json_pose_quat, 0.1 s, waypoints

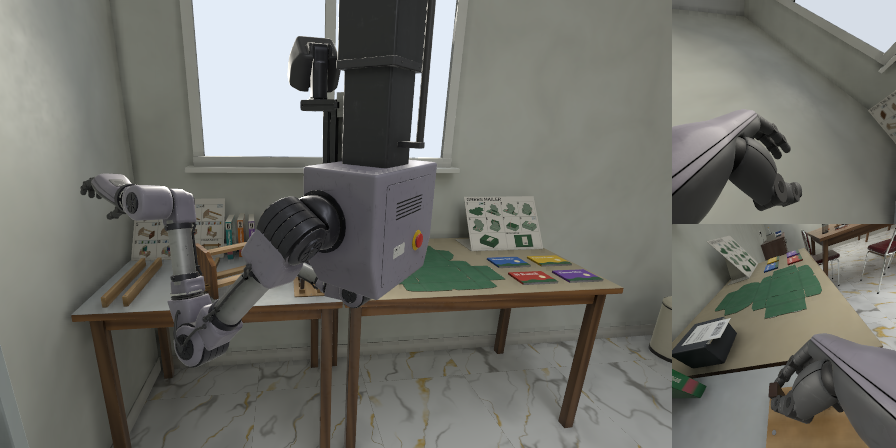R 481 -403 842, 53 -53 -66, -83 -49 -27, 4, tips 14 31 125, 21 55 126, 5 45 63, -12 43 55, -28 41 51. L 578 315 1223, 79 11 -61, -62 12 -78, 42, tips 15 -18 124, 23 -75 126, 5 -75 125, -13 -76 122, -34 -76 110. Base. Camera -391 680 1438, 56 -78 -28, -81 -59 2
{"right": {"position": [0.481, -0.403, 0.842], "rotation": [0.083, 0.764, -0.497, 0.403], "gripper": 0.004, "thumb": [0.014, 0.031, 0.125], "index": [0.021, 0.055, 0.126], "middle": [0.005, 0.045, 0.063], "ring": [-0.012, 0.043, 0.055], "little": [-0.028, 0.041, 0.051]}, "left": {"position": [0.578, 0.315, 1.223], "rotation": [0.362, -0.614, 0.653, -0.255], "gripper": 0.042, "thumb": [0.015, -0.018, 0.124], "index": [0.023, -0.075, 0.126], "middle": [0.005, -0.075, 0.125], "ring": [-0.013, -0.076, 0.122], "little": [-0.034, -0.076, 0.110]}, "base": [0.000, 0.000, 0.000]}

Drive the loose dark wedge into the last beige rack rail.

{"right": {"rotation": [0.086, 0.762, -0.494, 0.410], "gripper": 0.000, "thumb": [0.018, 0.050, 0.120], "index": [0.020, 0.037, 0.118], "middle": [0.005, 0.045, 0.062], "ring": [-0.012, 0.042, 0.055], "little": [-0.028, 0.041, 0.050]}, "left": {"position": [0.577, 0.315, 1.223], "gripper": 0.043, "thumb": [0.015, -0.017, 0.124], "ring": [-0.013, -0.075, 0.122], "little": [-0.034, -0.075, 0.110]}, "base": [0.000, 0.001, 0.000]}
